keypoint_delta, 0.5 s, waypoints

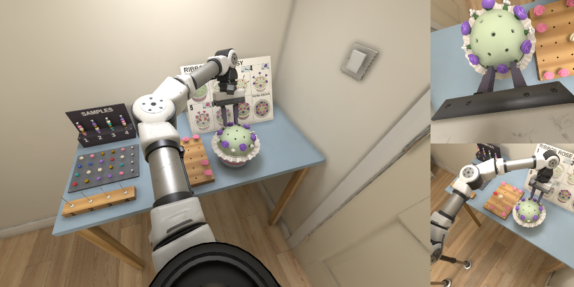R 60 459 551, 10 91 -40, -96 -2 -28, 33. Base. Camera 1376, 0 72 69, 100 0 0

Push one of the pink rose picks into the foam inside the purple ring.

R465480497493514543484514541
